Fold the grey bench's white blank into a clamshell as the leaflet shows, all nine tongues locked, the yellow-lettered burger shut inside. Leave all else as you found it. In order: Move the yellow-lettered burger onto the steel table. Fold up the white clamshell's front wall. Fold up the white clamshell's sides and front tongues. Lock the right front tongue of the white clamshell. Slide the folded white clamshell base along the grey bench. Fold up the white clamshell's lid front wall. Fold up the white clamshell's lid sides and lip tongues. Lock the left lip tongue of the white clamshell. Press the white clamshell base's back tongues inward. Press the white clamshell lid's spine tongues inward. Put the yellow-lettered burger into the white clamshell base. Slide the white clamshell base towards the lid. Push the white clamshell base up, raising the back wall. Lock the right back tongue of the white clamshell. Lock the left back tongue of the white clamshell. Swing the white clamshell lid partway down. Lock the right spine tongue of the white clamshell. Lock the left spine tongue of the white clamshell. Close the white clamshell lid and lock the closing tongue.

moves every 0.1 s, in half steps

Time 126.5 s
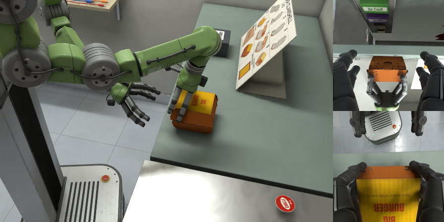C543 R516675449475597506523500597087t518448647i518551647m482571649r482428649e460619419 L491687456586547480523500597125t518571646i518430647m482430647r482570647e398636531

Rt500498502i500504501m500515493r500485493
Rt500499502i500503501m500514492r500486492
Rt500496501i500504501m500511493r500488493
Rt500493500i500505500m500506496r500494496
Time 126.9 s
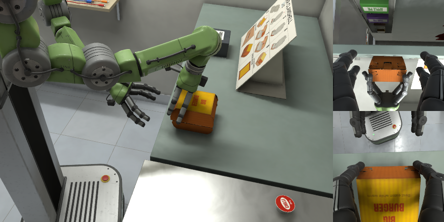C543 R516675450475597506523500597098t518444649i518557648m482589640r482410640e460619419 L491687456586547480523500597125t518571646i518430647m482430647r482570647e398636531

Rt500490499i500505500m500502499r500499499
Rt500489499i500505500
Rt500489498i500505500m500499501r500499499
Rt500492498i500505500r500496497
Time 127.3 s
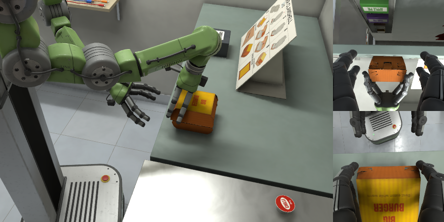C543 R516675450475597506523500597115t518432648i518563648m482591638r482413641e460619419 L491687456586547480523500597125t518571646i518430647m482430647r482570647e398636531

Ri500505499m500501499
Ri500505499m500504497
R496496500t500499500i500505499m500505496r500494496
R492484501i500504499
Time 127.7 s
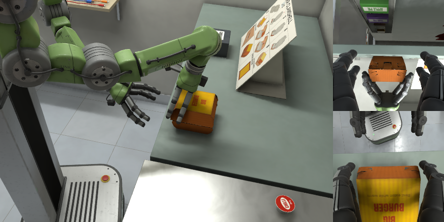C543 R516675450475597506523500597126t518426646i518570647m482592638r482412640e460619419 L491687456586547480523500597125t518571646i518430647m482430647r482570647e398636531

R486468503i500504499m500505496
R479446504m500505496r500495496e486460499 Le500502500
R476428503r500495496e484440496 Le500504500
R474422503m500505496r500495496e484440498 Le500504500
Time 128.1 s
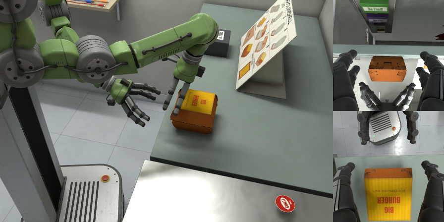C543 R513664450476597506523500597126t518426647i518573647m482593637r482407637e457611418 L491687456586547479523500597125t518571646i518430647m482430647r482570647e398636531

R476430503m500505496r500495496e486450499 Le500504500
R481448504m500505496
R488468503
R494484501
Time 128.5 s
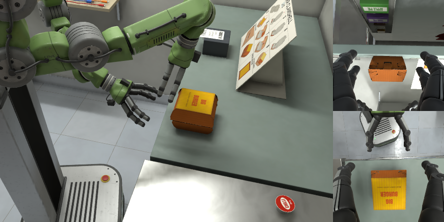C543 R509653451476597506523500597126t518426647i518573646m482596635r482404635e454604418 L491687456586547479523500597125t518571646i518430647m482430647r482570647e397637531

hold
Rm500501499
hold
hold
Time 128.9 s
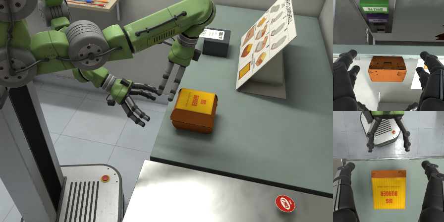C543 R509652451475597506523500597126t518426647i518573646m482596635r482404635e454603418 L491687456586547480523500597125t518571646i518430647m482430647r482570647e397637531

Rm500503498
hold
Rm500502498
Rm500498501
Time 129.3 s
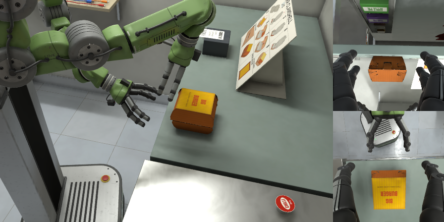C543 R509652451475597506523500597126t518426647i518573646m482598633r482404635e454603418 L491687456586547480523500597125t518571646i518430647m482430647r482570647e397637531

Rm500496503
Rm500495503
hold
hold
hold
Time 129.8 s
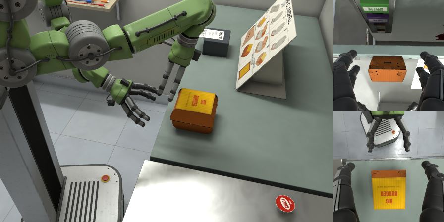C543 R509652451475597506523500597126t518426647i518573646m482592637r482404635e454603418 L491687456586547480523500597125t518571646i518430647m482430647r482570647e397637531

hold
hold
hold
hold
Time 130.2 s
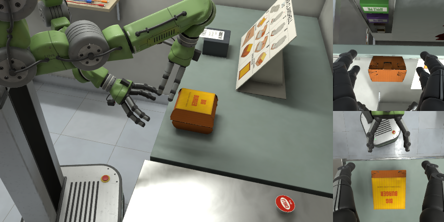C543 R509652451475597506523500597126t518426647i518573646m482592637r482404635e454603418 L491687456586547480523500597125t518571646i518430647m482430647r482570647e397637531

done
